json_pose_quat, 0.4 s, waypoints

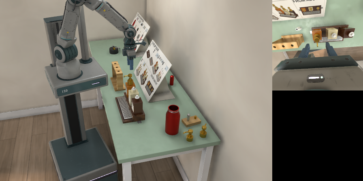R 242 345 267, 0 0 -100, 98 -21 0, 56. Base. Camera 1636 -283 1077, -76 36 -55, 44 90 -1
{"arm": {"position": [0.242, 0.345, 0.267], "rotation": [0.001, -0.777, -0.630, -0.001], "gripper": 0.056}, "base": [0.000, 0.000, 0.000]}

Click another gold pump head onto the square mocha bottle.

{"arm": {"position": [0.244, 0.345, 0.266], "rotation": [0.003, -0.777, -0.630, 0.002]}, "base": [0.071, 0.000, -0.011]}
